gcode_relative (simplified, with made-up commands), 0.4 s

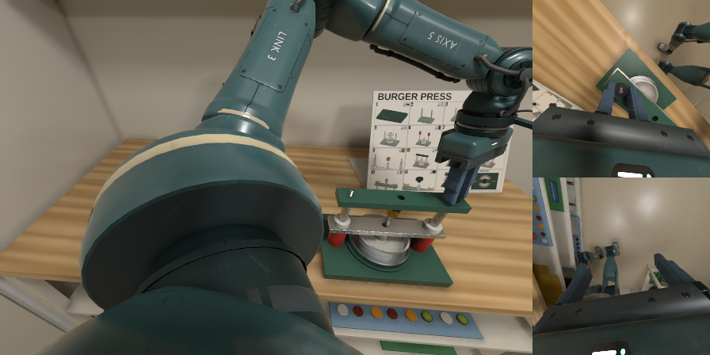R 307 -281 263, 0 0 -100, 0 -100 0, 110. L 486 266 191, 3 -20 -98, -99 -15 0, 23. Base. Head 72 39. Camera 55 81 483, 23 74 -64, 95 -30 0

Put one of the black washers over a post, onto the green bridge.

T2 G91 G1 X0.0 Y0.0 Z0.0 A0.0 B0.0 C0.0 S35.8
